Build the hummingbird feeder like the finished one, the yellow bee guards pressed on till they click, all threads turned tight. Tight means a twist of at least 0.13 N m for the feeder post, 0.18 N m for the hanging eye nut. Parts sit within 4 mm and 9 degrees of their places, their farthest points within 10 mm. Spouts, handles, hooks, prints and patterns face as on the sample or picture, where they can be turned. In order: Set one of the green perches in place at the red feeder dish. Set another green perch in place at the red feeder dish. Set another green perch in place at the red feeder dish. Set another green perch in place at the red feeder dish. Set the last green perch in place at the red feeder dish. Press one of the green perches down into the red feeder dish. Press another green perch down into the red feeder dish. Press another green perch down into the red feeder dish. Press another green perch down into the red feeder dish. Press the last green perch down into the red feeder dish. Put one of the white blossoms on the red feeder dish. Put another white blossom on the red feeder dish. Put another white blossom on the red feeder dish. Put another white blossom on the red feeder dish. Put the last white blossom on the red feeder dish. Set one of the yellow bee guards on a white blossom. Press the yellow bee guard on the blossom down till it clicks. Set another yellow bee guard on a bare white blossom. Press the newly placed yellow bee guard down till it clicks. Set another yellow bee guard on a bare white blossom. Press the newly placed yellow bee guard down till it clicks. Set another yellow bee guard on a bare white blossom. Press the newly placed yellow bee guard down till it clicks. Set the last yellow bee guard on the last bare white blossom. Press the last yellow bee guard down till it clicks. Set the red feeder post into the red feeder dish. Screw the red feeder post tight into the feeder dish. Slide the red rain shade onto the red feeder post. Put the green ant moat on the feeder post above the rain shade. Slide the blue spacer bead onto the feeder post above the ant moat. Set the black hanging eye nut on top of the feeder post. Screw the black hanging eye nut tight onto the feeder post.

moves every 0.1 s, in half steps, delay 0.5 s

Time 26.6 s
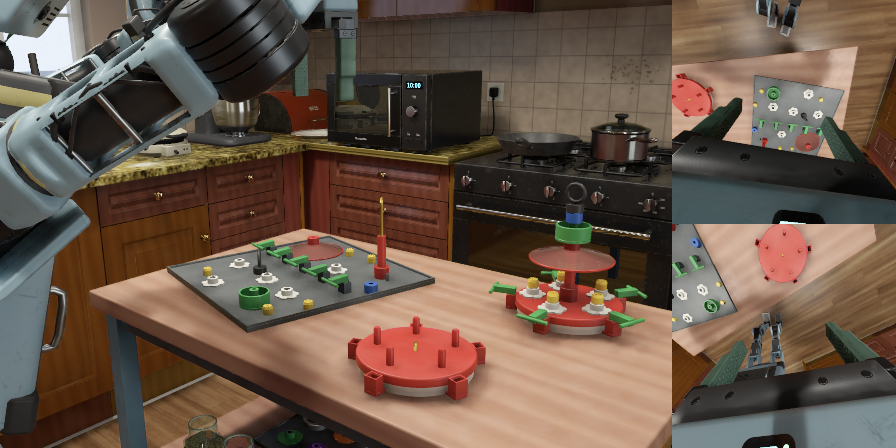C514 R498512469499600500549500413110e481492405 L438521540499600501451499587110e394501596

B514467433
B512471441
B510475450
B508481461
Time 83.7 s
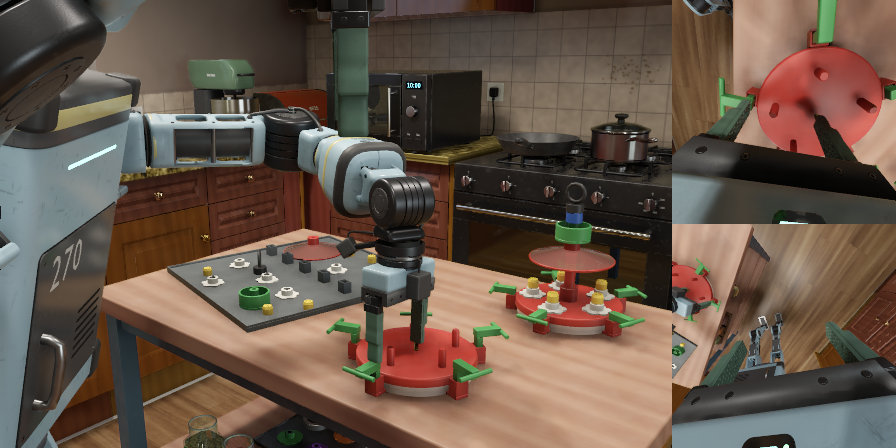C514 R505511386500600500504500400110e459492334 L521602475497600497567504574089e481533540

hold
hold
L497526501503500499500
L496516500503500497500
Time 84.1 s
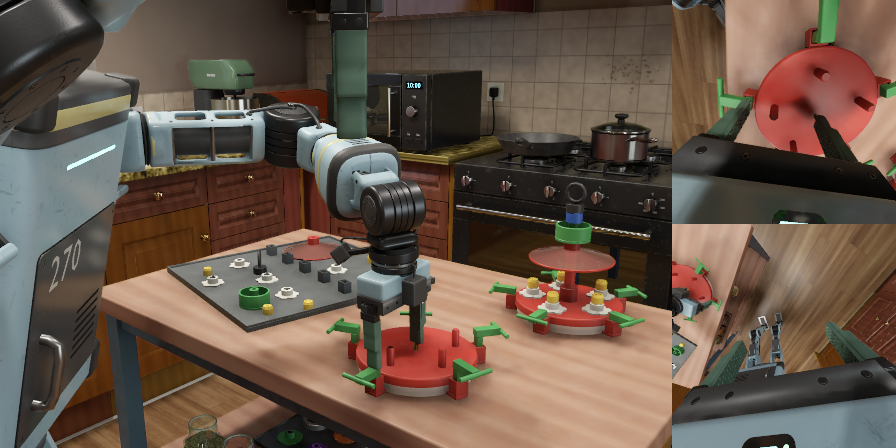C514 R504512386499600500504500400110e459492334 L521603475503600504567496575089e482531537

L497508501
L497500501502500501500
L499490502
L502480501501504498500
L511468505501510498500
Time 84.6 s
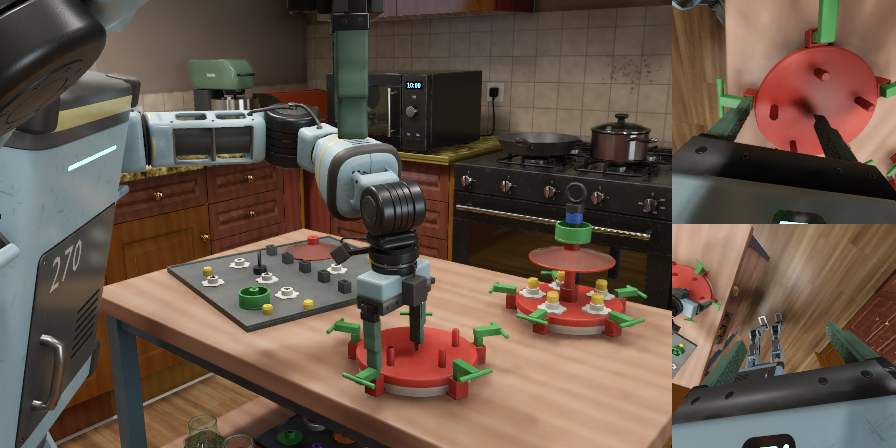C514 R505512386499600500504500400110e460493334 L521603475503600504567495574089e482531537

L519468511500516500500
L531476518500526500500
L536490522500532500500
L540500524500534500500
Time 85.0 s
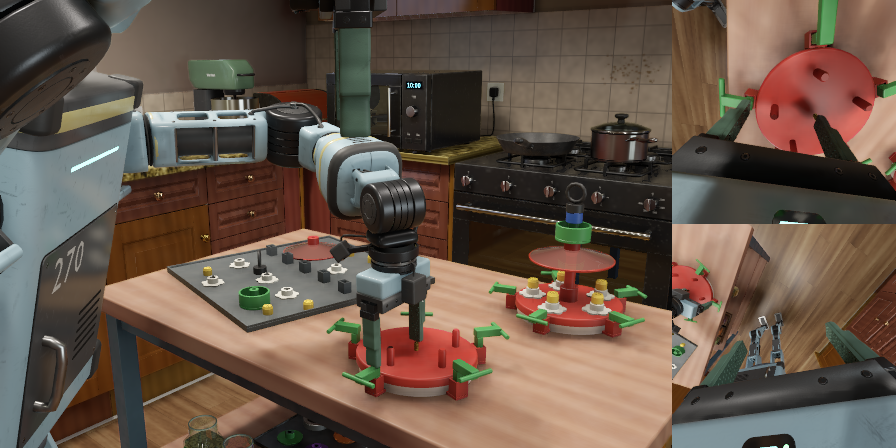C514 R505511386500600500504500400110e459492334 L521602475502600504567495574089e482531538

L539506521501534498500
L539508521501536498500
L539508521501534498500e503502493
L539510521501532498500
